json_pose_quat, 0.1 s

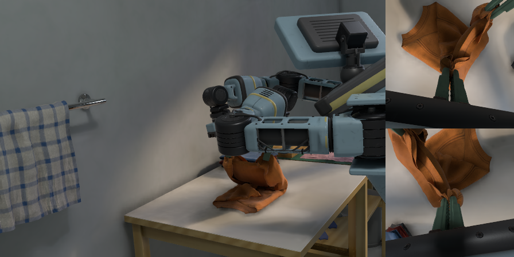R 562 -91 904, -19 -1 -98, 48 87 -10, 3. L 420 -63 907, 32 -11 -94, 20 -96 18, 5. Base. Camera 28 1322 1280, 42 -89 -18, -91 -41 -7
{"right": {"position": [0.562, -0.091, 0.904], "rotation": [0.090, -0.250, -0.964, 0.026], "gripper": 0.003}, "left": {"position": [0.420, -0.063, 0.907], "rotation": [0.076, 0.978, 0.113, 0.155], "gripper": 0.005}, "base": [0.000, 0.000, 0.000]}

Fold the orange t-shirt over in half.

{"right": {"position": [0.561, -0.082, 0.895], "rotation": [0.093, -0.280, -0.955, 0.032]}, "left": {"position": [0.419, -0.053, 0.899], "rotation": [0.088, 0.971, 0.159, 0.155]}}
